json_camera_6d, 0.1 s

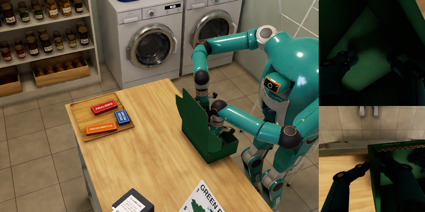R 213 65 1700, 7 84 53, 43 45 -78, 12, tips 0 -11 141, 12 18 146, -12 19 146. L 251 184 1587, -1 75 66, -35 62 -70, 71, tips 0 44 145, 12 -46 147, -12 -43 147. Base. Camera 2044, 0 -76 -65
{"right": {"position": [0.213, 0.065, 1.700], "rotation": [0.901, -0.285, 0.328, 0.428, 0.454, -0.782], "gripper": 0.012, "thumb": [0.000, -0.011, 0.141], "index": [0.012, 0.018, 0.146], "middle": [-0.012, 0.019, 0.146]}, "left": {"position": [0.251, 0.184, 1.587], "rotation": [0.938, 0.234, -0.256, -0.347, 0.619, -0.704], "gripper": 0.071, "thumb": [0.000, 0.044, 0.145], "index": [0.012, -0.046, 0.147], "middle": [-0.012, -0.043, 0.147]}, "base": [0.000, 0.000, 0.000]}

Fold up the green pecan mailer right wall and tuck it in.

{"right": {"position": [0.211, 0.060, 1.698], "rotation": [0.901, -0.280, 0.331, 0.424, 0.405, -0.810], "gripper": 0.000, "thumb": [0.000, 0.003, 0.135], "index": [0.012, 0.000, 0.139], "middle": [-0.012, 0.000, 0.139]}, "left": {"position": [0.254, 0.195, 1.594], "rotation": [0.936, 0.229, -0.267, -0.351, 0.614, -0.706], "gripper": 0.069, "thumb": [0.000, 0.042, 0.146], "index": [0.012, -0.046, 0.148], "middle": [-0.012, -0.041, 0.147]}, "base": [0.000, 0.000, 0.000]}
